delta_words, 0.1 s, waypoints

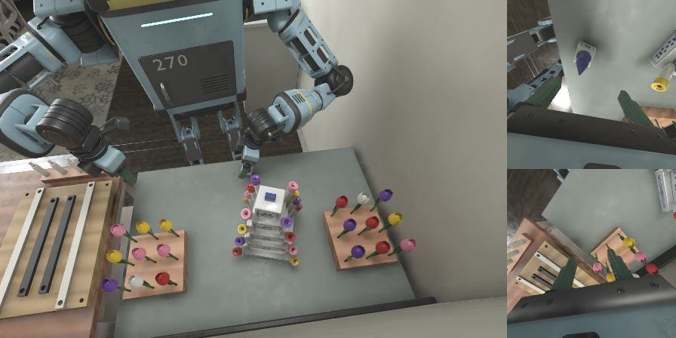R -364 542 321, 0 100 2, 90 1 -43, 57. L -63 727 483, -34 94 0, -4 -1 -100, 105. Base. Camera 853, -3 85 53, 100 3 0

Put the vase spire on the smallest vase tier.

R right 0 tipnear 1 L right 7 down 44 away 24 cw 9 B500499500
